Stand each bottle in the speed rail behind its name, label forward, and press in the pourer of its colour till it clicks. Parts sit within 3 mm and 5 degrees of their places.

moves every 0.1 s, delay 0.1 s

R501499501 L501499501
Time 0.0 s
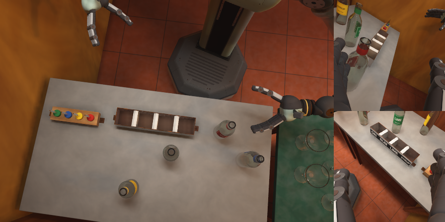C578 R459711371545555430424482437126t500425645i523574647m500574647r477574647e452695488 L587723302401517500493461592126t500576645i523426647m500426647r477426647e689731368

B504504500
B513513500
B522522500
B525524500
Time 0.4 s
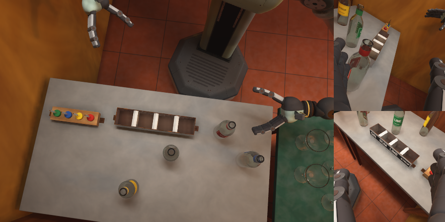C578 R460711368546554429424482437126t500425645i523574647m500574647r477574647e453695485 L588722299401517500493462592126t500576645i523426647m500426647r477426647e690731365

B519519500
B509509500
hold
hold
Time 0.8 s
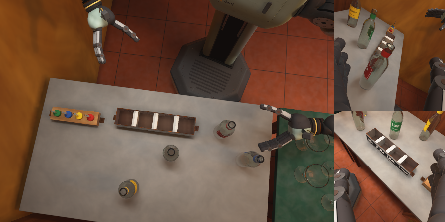C578 R465711356545556430424483437126t500425645i523574647m500574647r477574647e457695474 L593724286401516500494460592126t500576645i523426647m500426647r477426647e694731354

hold
hold
hold
hold
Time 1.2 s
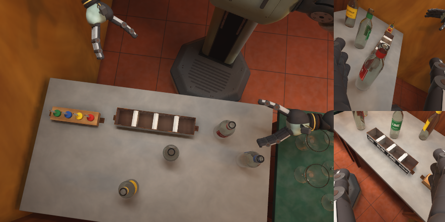C578 R463711358546555430424482437126t500425645i523574647m500574647r477574647e456695475 L592723289401517500493461592126t500576645i523426647m500426647r477426647e693731355

hold
hold
hold
Rt500502500i500498500m500498500r500498500 L509500508497500499500
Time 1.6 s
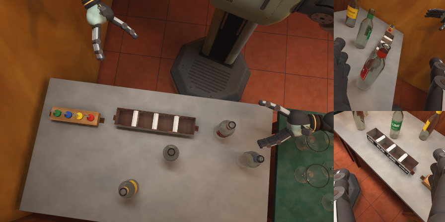C578 R464711358546555430424482437126t500425645i523574647m500574647r477574647e457695475 L592723289401517500493461592126t500576645i523426647m500426647r477426647e694731355

Rt500505500i500495500m500495500r500495500 L519501516493499499500
Rt500508500i500492500m500492500r500492500 L528501524490499499500
R501498502t500510500i500490500m500490500r500490500 L533500528488499498500
R501491501t500510500i500489500m500489500r500489500 L533500529487500498500
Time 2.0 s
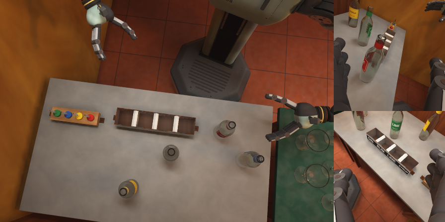C578 R464711358546555430424483437119t500431645i523567647m500567647r477567647e456695475 L601723296402518496491472596126t500576645i523426647m500426647r477426647e697731365

R501484500t500508500i500489500m500489500r500489500 L532501529488500498500
R501482500t500507499i500489499m500489499r500489499 L526501523490500498500e508488536
R501484500t500506499i500491499m500491499r500491499 L520501517493500498500e511483528
R500490501t500506500i500496500m500496500r500496500 L511500508496500499500e508488514
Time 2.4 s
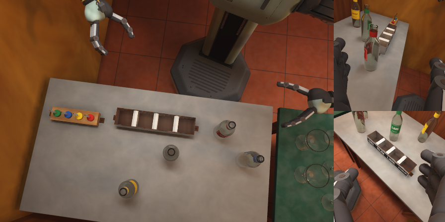C578 R464704358545555430424482437096t500440645i523554647m500554647r477554647e455694474 L614724307403521492489489599126t500576645i523426647m500426647r477426647e700728383

Rt500507499i500498500m500498500r500498500 L504500503
Rt500504501i500495501m500495501r500495501
Rt500498500i500499500m500499500r500499500
Rt500500499
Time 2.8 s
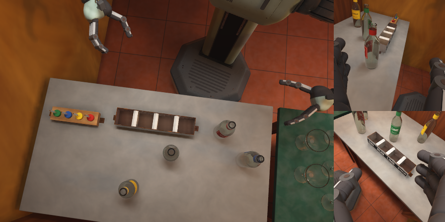C578 R464703358545555430424483437086t500446645i523549647m500549647r477549647e454693473 L615724308403521491489492599126t500576645i523426647m500426647r477426647e702725387

R501499500t500502500i500501500m500501500r500501500
R501498500499500500500t500513500i500494500m500494500r500494500
R500496499498499501500t500503500i500501500m500501500r500501500
R499495498496499501500i500501500m500501500r500501500
R499493497495499501500
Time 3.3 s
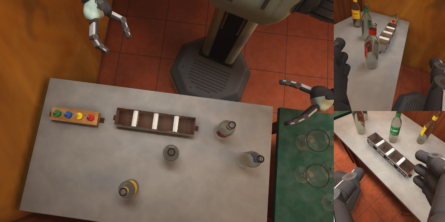C578 R464702358546554429425481437078t500451645i523547647m500547647r477547647e454693473 L615724308403521491489491599126t500576645i523426647m500426647r477426647e702725387

R499492497495498502500e500506497
R498490496494498503500e499507495
R497488494492498503500e500508496
R498487494491498503500e500507497
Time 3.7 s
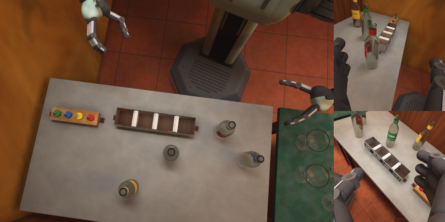C578 R463699356546550426427474437083t500449645i523550647m500550647r477550647e454696472 L615724308403521492489491599126t500576645i523426647m500426647r477426647e702724387

R498484494490497503500e500507496
R497482493489497504500e499508494
R497481492488497505500e499510493
R497480492487497505500e499511492
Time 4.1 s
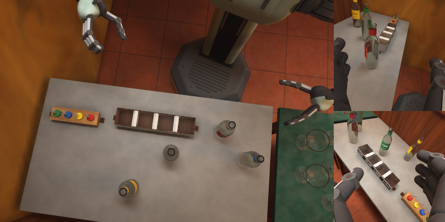C578 R461692352547540421431461439083t500449645i523550647m500550647r477550647e454699470 L615724308403521492489491599126t500576645i523426647m500426647r477426647e702724387

R497477492486497505500e499511491
R497476492485497506500e498511489
R497475492484497506500e498511488
R497474492484497507500e497512486
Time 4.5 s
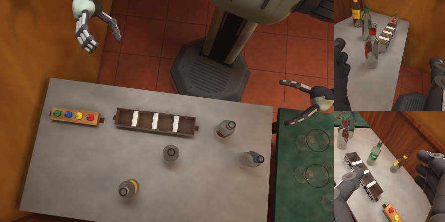C578 R460682348548527417438443446083t500449645i523550647m500550647r477550647e453703466 L615724308403521492489491599126t500576645i523426647m500426647r477426647e702724387

R498475491484497507500e497511485
R499476489484497507500e497511483
R500479486485498507500e497511481
R502484482486498506500e496513478
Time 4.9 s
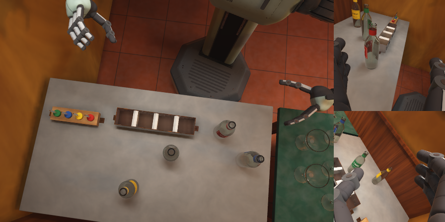C578 R458671344550512414447425459083t500448645i523550647m500550647r477550647e452708459 L615724308403521492489491599126t500576645i523426647m500426647r477426647e702724387

R505490478489499505500e496512476
R508499472492499505500e497512474
R513506467495499504500e497510473
R517512464497499504500e497509472
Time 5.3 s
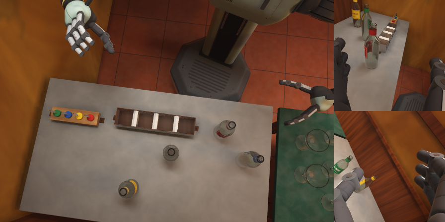C578 R460667333552502414455415472084t500448645i523550647m500550647r477550647e450713448 L615724308403521491489491599126t500576645i523426647m500426647r477426647e702724387

R522514463499499504500e497507471
R526515463500499505500e497505470
R529516463500499506500e498503470
R533516464501498507500e498501469
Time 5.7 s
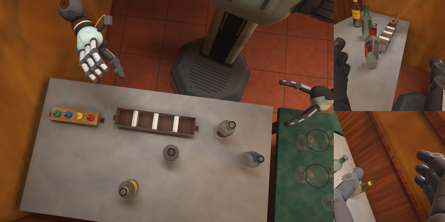C578 R469673316553503416462412473084t500448645i523550647m500550647r477550647e448715435 L615724308403521491489491599126t500576645i523426647m500426647r477426647e702725387

R536516465501498509500e497498468
R538516466501498510500e497495468
R539516469501497511500e498493468
R540516472501497512500e499491468
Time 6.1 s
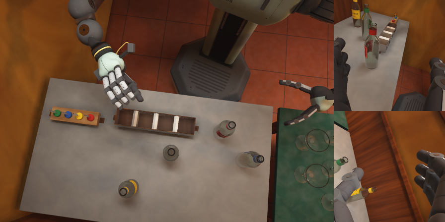C578 R485680300556511418475408471084t500448645i523550647m500550647r477550647e447714421 L615724308403521491489491599126t500576645i523426647m500426647r477426647e702725387

R543516474501496513500e499489468
R545515476501496514500e500486465
R548513479500495514500e502485463 L500499501
R552509482499493515500e504482461
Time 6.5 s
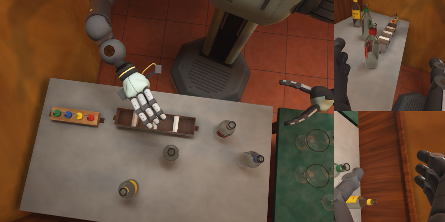C578 R504688287557523421495405469084t500448645i523550647m500550647r477550647e447709406 L615724308403521491489491599126t500576645i523426647m500426647r477426647e702724387

R555505486499492515500e507479458
R557501490498491515500e509476458
R557499494497490516500e512472457
R557498497497490516500e514469458
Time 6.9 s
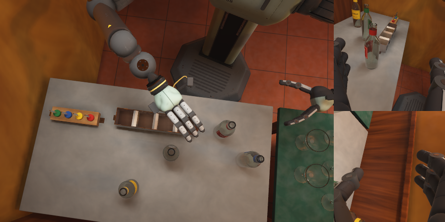C578 R528691280560535428520406472084t500448645i523550647m500550647r477550647e450701388 L615724308403521492489491599126t500576645i523426647m500426647r477426647e702724387

R553499501497490516500e516469462
R551500503496490518500e519466463
R544503504496491518500e521465467
R539504505496492518500e520463472
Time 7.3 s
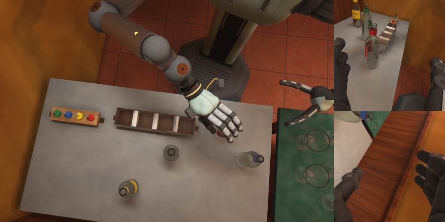C578 R552692280559547435548414482084t500448645i523550647m500550647r477550647e457686371 L616724308403521492489491599126t500576645i523426647m500426647r477426647e702725387

R533506506495493519500e521463475
R527508506495494519500e522464479
R523508505495494519500e524464481
R517507504494495519500e523464485
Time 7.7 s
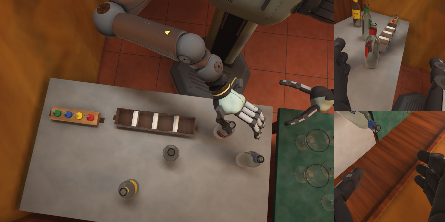C578 R568696282551559437572431494084t500448645i523550647m500550647r477550647e466670360 L616724308403521491489491599126t500576645i523426647m500426647r477426647e702725387

R512508504494496518500e523466488
R508508503494497518500e522468491
R504508501495497517500e522470493
R501506500495497516500e521473495
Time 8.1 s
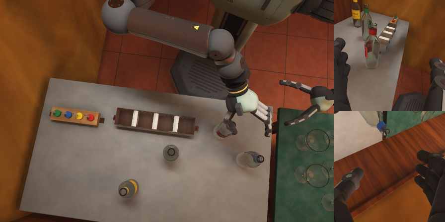C578 R573700282537566434589454505084t500448645i523550647m500550647r477550647e476655354 L616724308403521492489491599126t500576645i523426647m500426647r477426647e702725387

R499504499495498515500e520476496
R497503499495499514500e519478497
R496502499495499513500e518479499
R495501499496499511500e516482500
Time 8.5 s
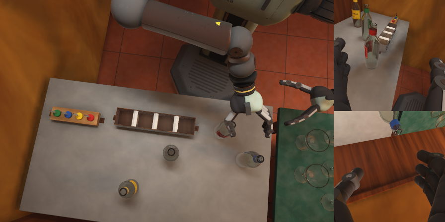C578 R573702281524568430597477511084t500448645i523550647m500550647r477550647e485644353 L616724308403521492490491599126t500576645i523426647m500426647r477426647e702724387

R495500498496500510500e514485500
R494499498496500509500e513487500
R495500499497500507500e510490500
R495499500498500505500e508491501
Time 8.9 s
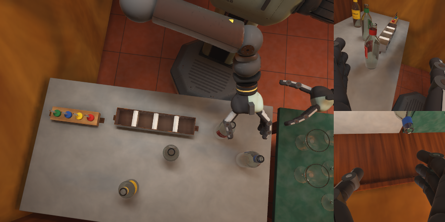C578 R570703280514566426599493513084t500448645i523550647m500550647r477550647e491637353 L616724308403521492489491599126t500576645i523426647m500426647r477426647e702725387

R497499500498500504500
R498499501
R499499501500500501500
hold
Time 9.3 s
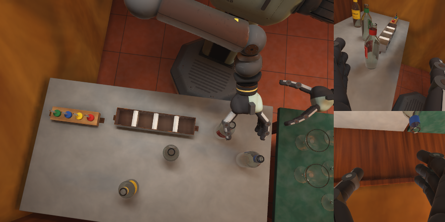C578 R569703279510565425599500513084t500448645i523550647m500550647r477550647e493634353 L616724308403521492489491599126t500576645i523426647m500426647r477426647e702725387

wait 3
R499499502
R499498503
hold
hold
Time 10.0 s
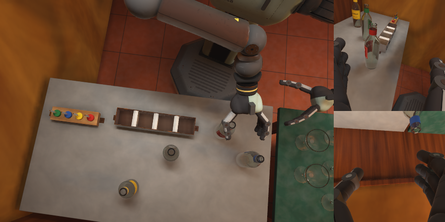C578 R569703279510565425599500513084t500448645i523550647m500550647r477550647e493634353 L616724308403521492489491599126t500576645i523426647m500426647r477426647e702725387

R500501501
R505511500
R512523498499499500500
R518534496
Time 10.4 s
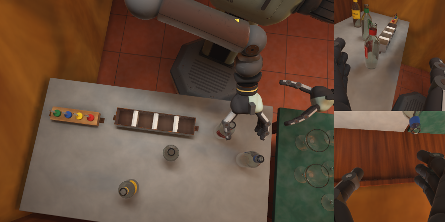C578 R570705279510565425599500513084t500448645i523550647m500550647r477550647e494635352 L616724308403521492489491599126t500576645i523426647m500426647r477426647e702725387

R520541495e522522483
R521542495499499500500e523523484
R521542496e522528484
R521543496e524530485
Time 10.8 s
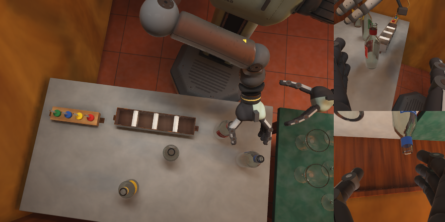C578 R578722276511564424599500514084t500448645i523550647m500550647r477550647e503644345 L616724308403521492489491599126t500576645i523426647m500426647r477426647e702725387

R520541495500499500500e523528488
R518535496500498500500e518523492
R513525498e513517495
R506513500
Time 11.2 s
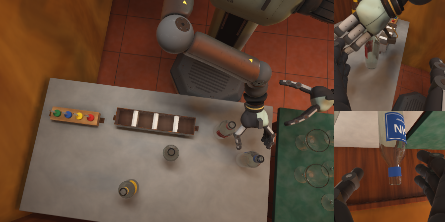C578 R587740274512564424599500516084t500448645i523550647m500550647r477550647e513656340 L616724308403521492489491599126t500576645i523426647m500426647r477426647e702724387

hold
hold
hold
R501508492
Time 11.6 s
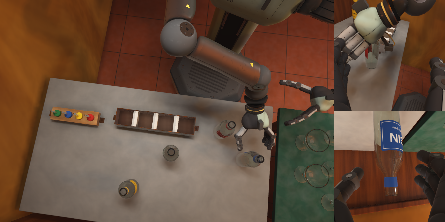C578 R589744273512564424599500516084t500448645i523550647m500550647r477550647e515659339 L616724308403521492489491599126t500576645i523426647m500426647r477426647e702724387

R503517483t500502500i500499500m500499500r500499500
R503519481t500505500i500495500m500495500r500495500e506520497
R502516482t500508500i500496500m500496500r500496500e502525497
R501513485t500501500i500499500m500499500r500499500e499526498
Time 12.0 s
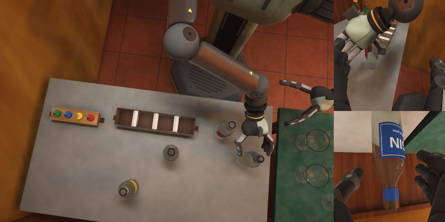C578 R590750267512564424599500516081t500450645i523549647m500549647r477549647e517664338 L616724308403521491489491599126t500576645i523426647m500426647r477426647e702724387

R501511487t500502500i500498500m500498500r500498500e499525498
R500506493t500508500i500494500m500494500r500494500
Rt500498500i500499500m500499500r500499500
Rt500501500i500499500m500499500r500499500
